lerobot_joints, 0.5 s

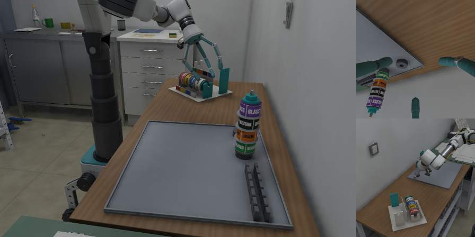R joints 80 48 -103 129 39 -101 58, 564 -245 179, 48 -40 -78, 83 49 26, 93, tips 0 -53 199, 46 27 200, -46 26 200. Torso joints 423. Base. Camera 600 -1288 466, -14 90 -42, 99 16 1
{"j1.pos": 79.8, "j2.pos": 48.2, "j3.pos": -102.9, "j4.pos": 129.2, "j5.pos": 38.7, "j6.pos": -100.6, "j7.pos": 58.0, "grip.pos": 53, "thumb_x.pos": 0.0, "thumb_y.pos": -53.3, "thumb_z.pos": 199.4, "index_x.pos": 45.7, "index_y.pos": 26.6, "index_z.pos": 199.5, "middle_x.pos": -46.0, "middle_y.pos": 26.4, "middle_z.pos": 199.5, "t1.pos": 423.4, "forward.pos": 0.0, "left.pos": 0.0, "turn_left.pos": 0.0}

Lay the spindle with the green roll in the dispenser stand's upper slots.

{"j1.pos": 74.0, "j2.pos": 64.4, "j3.pos": -123.3, "j4.pos": 121.5, "j5.pos": -11.7, "j6.pos": -84.5, "j7.pos": 49.4, "grip.pos": 54, "thumb_x.pos": 0.0, "thumb_y.pos": -53.1, "thumb_z.pos": 199.4, "index_x.pos": 45.1, "index_y.pos": 26.3, "index_z.pos": 199.6, "middle_x.pos": -45.4, "middle_y.pos": 26.1, "middle_z.pos": 199.5, "t1.pos": 423.4, "forward.pos": 0.0, "left.pos": 0.1, "turn_left.pos": 0.0}
